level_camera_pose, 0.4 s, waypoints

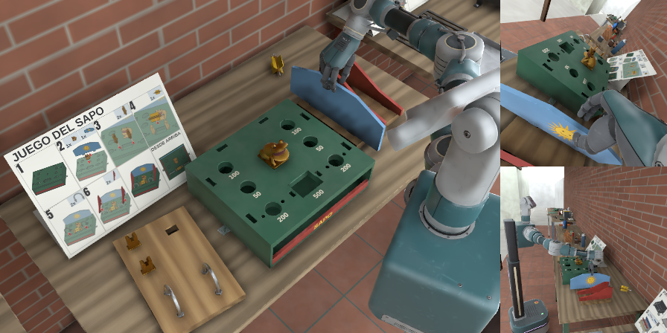R 231 993 1129, 0 100 0, -74 0 -68, 29, tips 15 25 124, 24 69 126, 6 69 126, -10 41 66, -21 39 60. Base. Camera 1152, -1 77 64, 100 1 0
R558748532500600500426500432029t500500500i500500500m500500500r500500500l500500500 B500500500

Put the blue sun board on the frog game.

R558755532499600500426500432015t500506500i500490500m500490500
